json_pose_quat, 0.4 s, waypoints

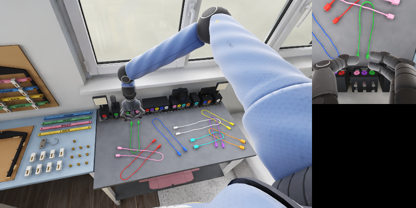R 744 -10 136, -2 -1 -100, 16 99 -1, 23, tips 0 -24 158, 15 22 160, -15 22 160. Base. Head -16 49. Camera 134 41 960, 63 -21 -75, -28 -96 4
{"arm": {"position": [0.744, -0.010, 0.136], "rotation": [0.007, -0.079, -0.997, 0.005], "gripper": 0.023, "thumb": [0.000, -0.024, 0.158], "index": [0.015, 0.022, 0.160], "middle": [-0.015, 0.022, 0.160]}, "base": [0.000, 0.000, 0.000], "head": [-0.284, 0.851]}

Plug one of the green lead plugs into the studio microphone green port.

{"arm": {"position": [0.790, -0.012, 0.070], "rotation": [0.002, -0.079, -0.997, 0.005], "gripper": 0.024, "thumb": [0.000, -0.023, 0.158], "index": [0.015, 0.023, 0.160], "middle": [-0.015, 0.023, 0.160]}}
